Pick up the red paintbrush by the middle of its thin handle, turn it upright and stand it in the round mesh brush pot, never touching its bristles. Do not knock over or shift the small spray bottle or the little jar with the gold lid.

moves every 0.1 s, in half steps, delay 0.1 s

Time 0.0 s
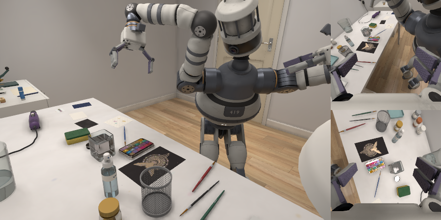C522 R469533430501582443412474461120e530497438 L593530410417544535545513588120e687529432

hold
R500494500 L500494502e500486506
R500478502498500500500e502478508 L501478504498500500500e499454519
R499458504e503458514 L500458506e495420530
R500444506498500500500e505444519 L500442506e490402535
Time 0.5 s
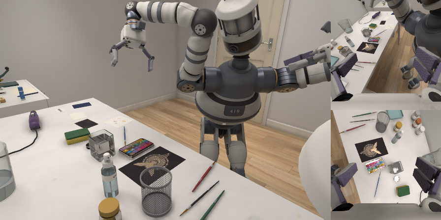C522 R469530430501582443412473461120e530495438 L593527411417544535545514588120e687526434

R501436506498500500500e506440523 L501434504498500499500e484398535
R501440504e508442523 L500440502e483406531
R500448502e507444521 L500448502e483412531
R500456500e507448521 L500456500e482416529
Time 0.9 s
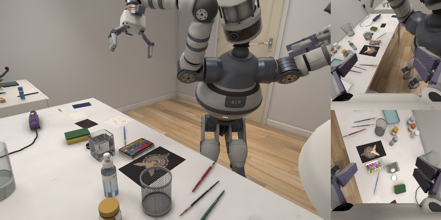C522 R469518432500581442412473461120e531484443 L593515412418545535545515588120e685507440

R499464496e509452518 L499464496e478416528
R500480492502500500500e509462512 L498482492502498500500e474424521
R500498490504500499500 L500500490504498499500e478452512
L500508490e486480503
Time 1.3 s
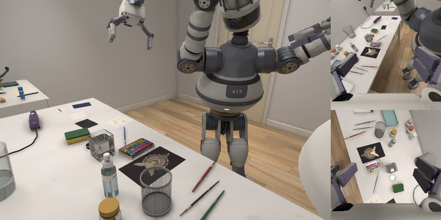C522 R469512431501582442412473461120e533475446 L593509411418545535545515588120e680490445

L500510494502500500500
hold
hold
R506508490502492500500
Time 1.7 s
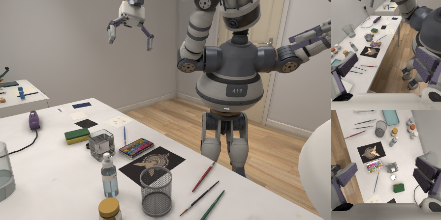C522 R469513430501582443412474461120e533475446 L593510410418544535545513588120e679488445

R512520474506480499500
R521532462508470498500
R528538456507464496500
R531542451509460496500
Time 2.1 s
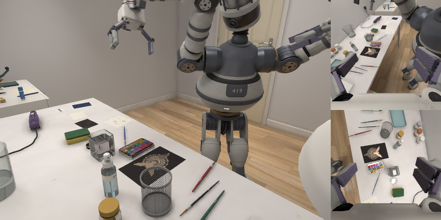C522 R472518425510585448418477447120e532476444 L593510410418544535545514588120e679488445

R533544449510460498500
R533548449508460498500e499512486
R535552450508460498500e499510488
R537556450508460498500e497510488
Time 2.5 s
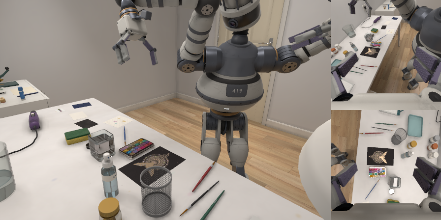C522 R478527415525587458436483426120e532479440 L593510410418544535545514588120e679488445

R537558450508460500500e501510489
R539562449507458502500e502516485
R541562451505458503486e502516485
R544566452503460505500e506520482
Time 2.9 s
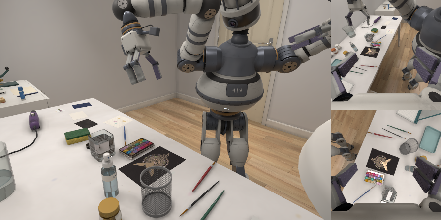C522 R486539405534590472459487409120e531481438 L593510410418544535545514588120e679488445

R546568454503460505472e507514488
R549572455502460508500e517522484
R550574459502460510460e513518486
R550578461501462512463e510512491 L500500500
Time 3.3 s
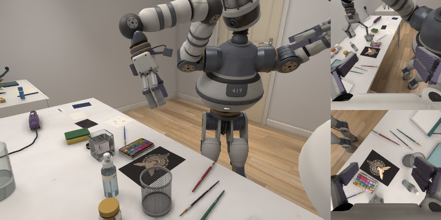C522 R495553395537592485487489402107e533485434 L593510410418544535545514588120e679488446

R551574465499462513468e509500502
R552574469497462513500e505496505
R555574472496460516483e505496505
R553570474494462518500e507498502
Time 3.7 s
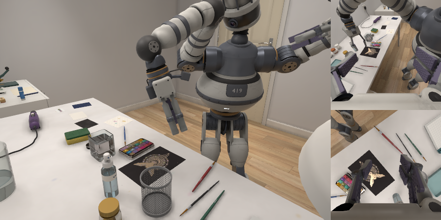C522 R506568389532595495514490402061e534487433 L593510410418544535545513588120e679488445

R553568481492464518500e513500503
R554564485492464518500e513502501
R553564489492464518500e512504499
R551558491490464519500e513500503
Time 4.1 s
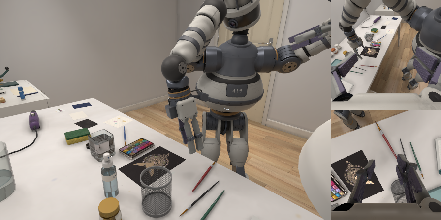C522 R516582385521598498540489409050e536488433 L593510410418544535545513588120e679488445

R549554496490466519500e513502501
R543548500492470516500e510504500
R534532498491476515500e509500502
R519520501496486507500e504500501
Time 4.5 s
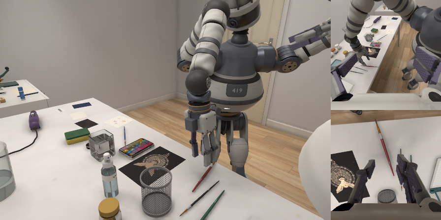C522 R526592384510599495561490421050e538489433 L593510410418544535545514588120e679488446

hold
hold
R500500500
hold
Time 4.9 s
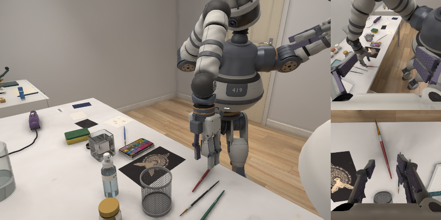C522 R527594384508600494564491424050e539489433 L593510410418544535545514588120e679488446

R502506500500496502471
R502520500501488504500e494510491
R504530499504478507500e486516485
R503532497506474509500e485518483
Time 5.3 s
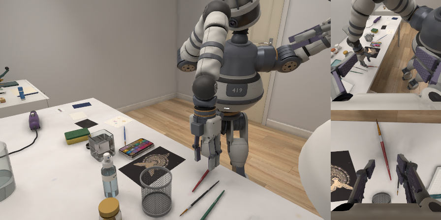C522 R528597384506600495568492427048e539490432 L593510410418544535545514588120e679488446

R503526497504474509500e490518486
R503526497504476507500e492520485
R502528500503482505500e493518487
R501530498503488503500
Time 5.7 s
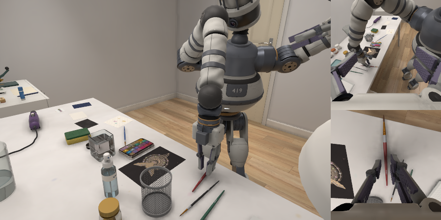C522 R528602384501600500580499440021e537494429 L593510410418544535545514588120e679488446

R500526500
R500518500
R500508500
hold
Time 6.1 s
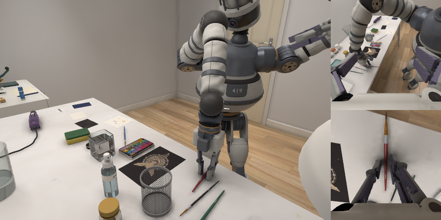C522 R528607384500600501582500443021e536497426 L593510410418544535545514588120e679488446

hold
R500502500498500500479
hold
R500500500500500500500
hold
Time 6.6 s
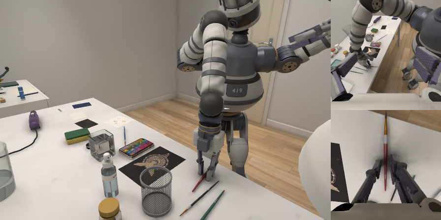C522 R528607384500600499582500443021e536497426 L593510410418544535545514588120e679488446

hold
hold
hold
hold
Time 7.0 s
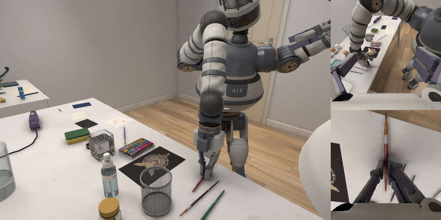C522 R528607384500600500582500442008e536497426 L593510410418544535545514588120e679488445

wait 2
R502486500499504496500
R503470497498508492500
R506458490497518486500
R509456485495526479500
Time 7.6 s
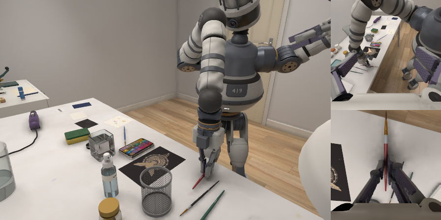C522 R529603383503600499580497440007e535495427 L593510410418544535545514588120e679488445

R508456482494532475500
R505456480493534473500
R501456481494534475500
R499458480494532475500
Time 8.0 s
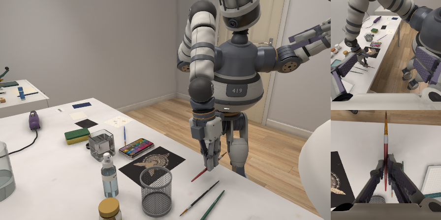C522 R530594380519598492563482424007e527490430 L593510410418544535545514588120e679488445

R497458478494532475500
R496458476493532473500
R492460477492532475500
R490460478492534475500
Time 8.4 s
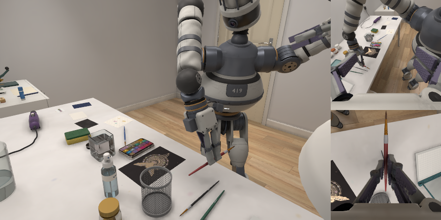C522 R530586375533593483541470414007e518486433 L593510410418544535545514588120e679488445

R486462477494532475500
R484462475493532473500
R482462476493532473500
R480464476492534475500
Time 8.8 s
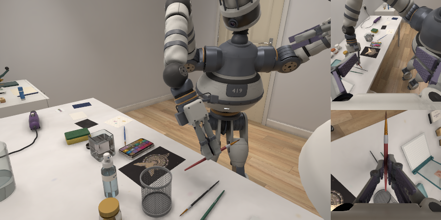C522 R527578371543585470515461409007e508484437 L593510410418544535545514588120e679488446

R478464477492534475500
R476466477494532475500
R472468478494532475500
R469470477494532475500
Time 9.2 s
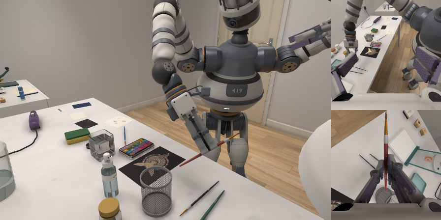C522 R522571366549575456487456411007e498483442 L593510410418544535545514588120e679488446

R468472479492534475500
R468474479492532475500
R466474480492532475500
R464476480494532475500
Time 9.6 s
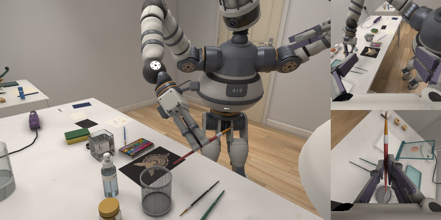C522 R516566362549565441460457419007e488485447 L593510410418544535545514588120e679488446

R463478482494534475500
R463482484494534475500
R461484485492532475500
R461486485492532475500
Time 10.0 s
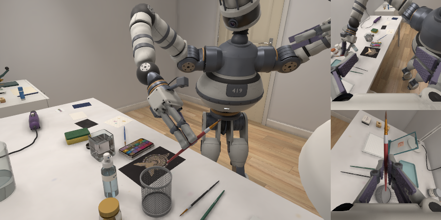C522 R509562358544554428436463433007e477490453 L593510410418544535545514588120e679488446

R464488486492532475500
R466492488494530475500
R463494491494530475500
R455494493492532475500
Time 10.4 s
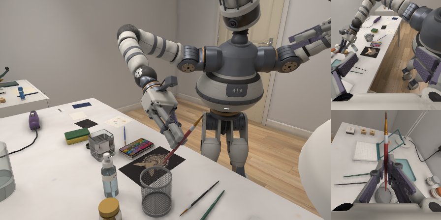C522 R502560355536544418418473449007e462507461 L593510410418544535545514588120e679488446

R447494493489536474500
R455496493489534474500
R466498494492528477500
R474500496494522483500
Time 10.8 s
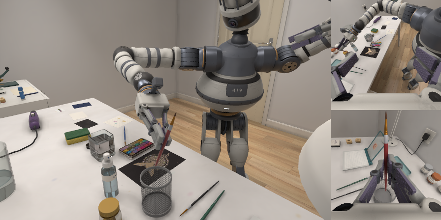C522 R493559354523534409405486471007e454527468 L593510410418544535545514588120e679488446

R485500499496514491500
hold
R502500500500500498500
hold
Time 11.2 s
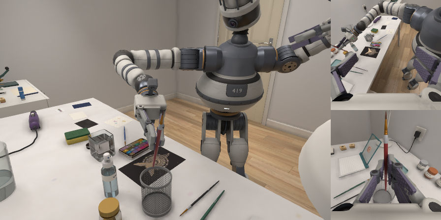C522 R491559354517531406403491479007e454531469 L593510410418544535545514588120e679488446

hold
R500520500503500503500
R500544498503498505500
R500570498506498509500
